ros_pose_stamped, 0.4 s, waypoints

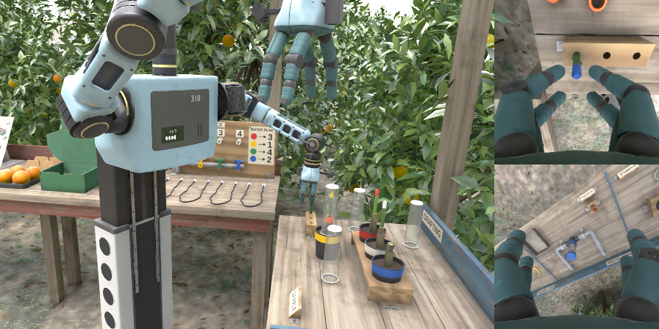R 557 -173 555, 0 0 -100, 0 100 0, 112, tips 19 -66 131, 19 66 131, -19 66 131, -19 -66 131. L 189 557 100, -6 -3 -100, 51 -86 0, 26, tips 18 21 131, 19 -21 131, -19 -21 131, -19 21 131. Base. Camera 844 -669 592, -59 77 -25, 79 62 3
right_pose: {position: {x: 0.5567, y: -0.1731, z: 0.5549}, orientation: {x: 0.000, y: -1.000, z: 0.001, w: 0.001}}
right_gripper: {position: 0.1117}
right_thumb: {thumb_x: 0.0186, thumb_y: -0.0659, thumb_z: 0.1311}
right_index: {index_x: 0.0186, index_y: 0.0657, index_z: 0.1312}
right_middle: {middle_x: -0.0186, middle_y: 0.0657, middle_z: 0.1312}
right_ring: {ring_x: -0.0186, ring_y: -0.0657, ring_z: 0.1312}
left_pose: {position: {x: 0.1889, y: 0.5574, z: 0.1000}, orientation: {x: 0.963, y: 0.266, z: -0.035, w: 0.008}}
left_gripper: {position: 0.0259}
left_thumb: {thumb_x: 0.0185, thumb_y: 0.0213, thumb_z: 0.1312}
left_index: {index_x: 0.0186, index_y: -0.0208, index_z: 0.1308}
left_middle: {middle_x: -0.0186, middle_y: -0.0215, middle_z: 0.1309}
left_ring: {ring_x: -0.0186, ring_y: 0.0209, ring_z: 0.1308}
base: {forward: 0.0000, left: 0.0000, turn_left: 0.000}

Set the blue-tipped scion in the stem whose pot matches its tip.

right_pose: {position: {x: 0.5566, y: -0.1732, z: 0.5549}, orientation: {x: 0.000, y: -1.000, z: 0.001, w: 0.001}}
left_pose: {position: {x: 0.1896, y: 0.5584, z: 0.0971}, orientation: {x: 0.963, y: 0.266, z: -0.035, w: 0.008}}
left_gripper: {position: 0.0128}
left_thumb: {thumb_x: 0.0185, thumb_y: 0.0183, thumb_z: 0.1302}
left_index: {index_x: 0.0186, index_y: -0.0169, index_z: 0.1298}
left_middle: {middle_x: -0.0186, middle_y: -0.0175, middle_z: 0.1299}
left_ring: {ring_x: -0.0186, ring_y: 0.0169, ring_z: 0.1298}
base: {forward: -0.0001, left: 0.0000, turn_left: 0.000}
